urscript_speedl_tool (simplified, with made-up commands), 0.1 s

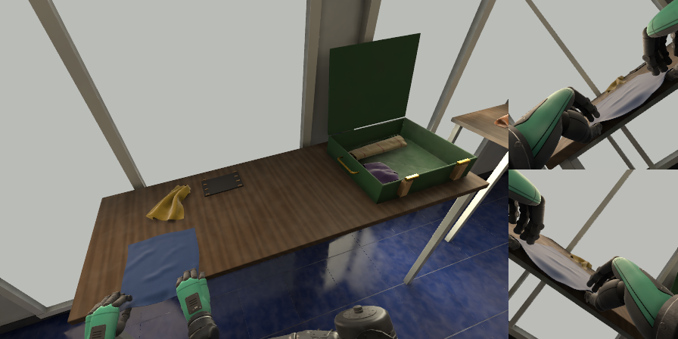R -252 684 325, -30 68 66, -29 -73 62, 7, tips 15 33 125, 21 57 126, 4 53 126, -12 57 122, -28 53 109. L -413 683 276, -11 69 72, 10 73 -68, 10, tips 15 -31 124, 21 -56 126, 4 -55 126, -13 -56 122, -27 -58 109. Base. Camera 700, -5 63 77, 100 8 0

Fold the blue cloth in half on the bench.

right: speedl(in_tool([-0.004, -0.010, 0.000, 0.00, 0.00, 0.00]), a=5)
right: rq_move(255)
right: set_thumb([0.000, 0.018, 0.000])
right: set_index([0.000, -0.017, 0.001])
right: set_middle([0.000, -0.019, 0.001])
right: set_ring([0.000, -0.016, 0.000])
right: set_little([0.000, 0.000, 0.000])
left: speedl(in_tool([0.007, 0.013, -0.001, 0.00, 0.00, 0.00]), a=5)
left: rq_move(255)
left: set_thumb([0.000, -0.017, 0.000])
left: set_index([0.000, 0.025, 0.001])
left: set_middle([0.000, 0.020, 0.001])
left: set_ring([0.000, 0.019, 0.000])
left: set_little([0.000, 0.016, 0.000])
set_base([0.000, 0.000, 0.00])
